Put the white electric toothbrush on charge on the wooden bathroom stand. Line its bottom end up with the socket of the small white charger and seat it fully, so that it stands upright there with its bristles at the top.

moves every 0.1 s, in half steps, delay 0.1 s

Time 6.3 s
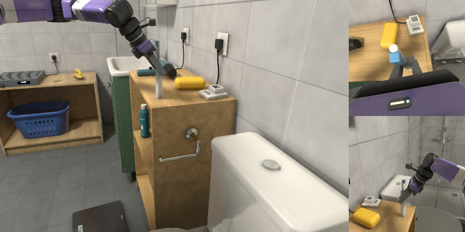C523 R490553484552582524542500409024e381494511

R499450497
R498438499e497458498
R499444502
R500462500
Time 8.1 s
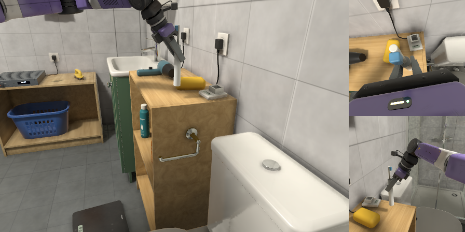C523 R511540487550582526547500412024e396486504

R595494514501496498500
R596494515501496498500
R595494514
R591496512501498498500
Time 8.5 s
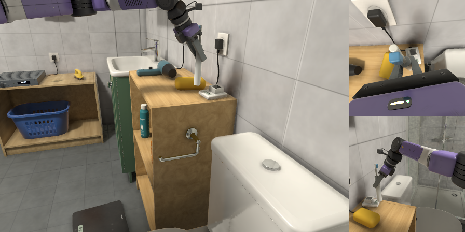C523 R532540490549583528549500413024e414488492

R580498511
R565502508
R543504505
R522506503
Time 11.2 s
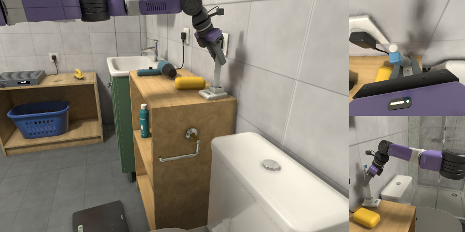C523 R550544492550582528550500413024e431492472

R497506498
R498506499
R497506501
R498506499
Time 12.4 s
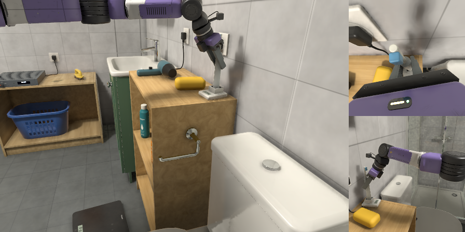C523 R550548492549582528550500413024e431494472

hold
R498498499500500500532
hold
hold
hold
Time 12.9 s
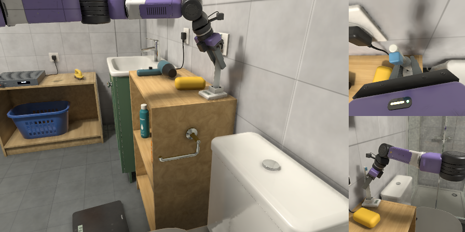C523 R550548492549582529550500413025e431494472

hold
hold
R496494499501500498506
R487490494
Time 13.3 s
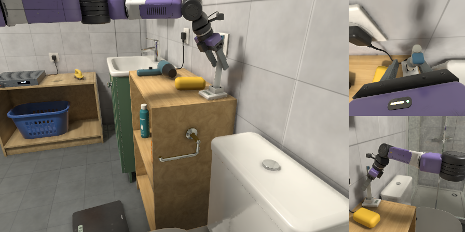C523 R550548492549582529550500413056e431494472

R477484487500500500505
R460474477
R444466469500500500506
R434464465
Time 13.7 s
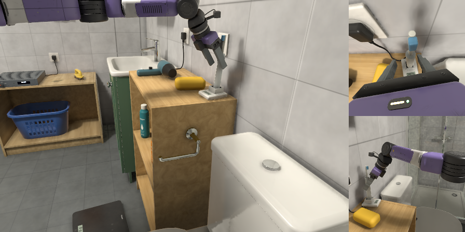C523 R546545490550582529550500413067e427492479

R435466463499500502505
R451472472
R469482481
R485490490
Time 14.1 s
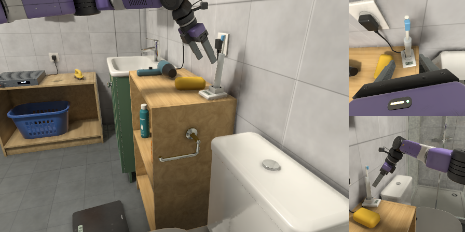C523 R533539483550582529550500413078e418487488

hold
R498496499
hold
hold
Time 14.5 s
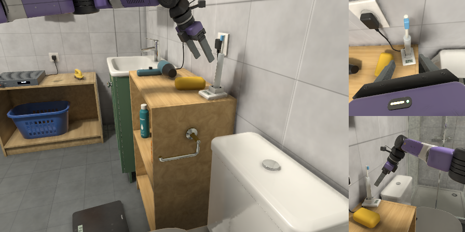C523 R532538482549582529550500413078e417486489

hold
hold
hold
hold
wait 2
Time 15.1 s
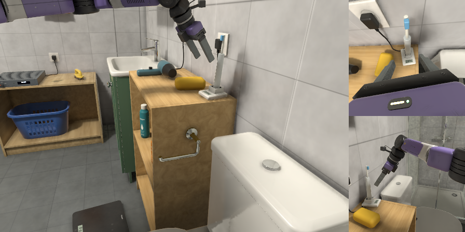C523 R532538482549582529550500413078e417486489

hold
hold
hold
hold
hold
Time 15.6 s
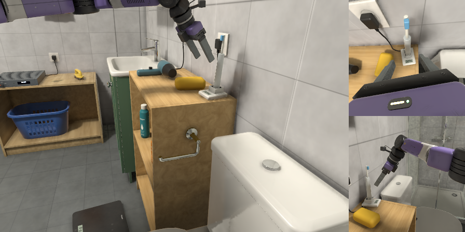C523 R532538482549582529550500413078e417486489

hold
hold
hold
hold
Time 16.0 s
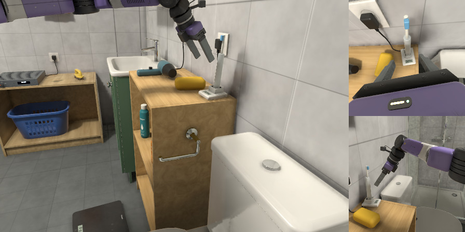C523 R532538482549582529550500413078e417486489

done
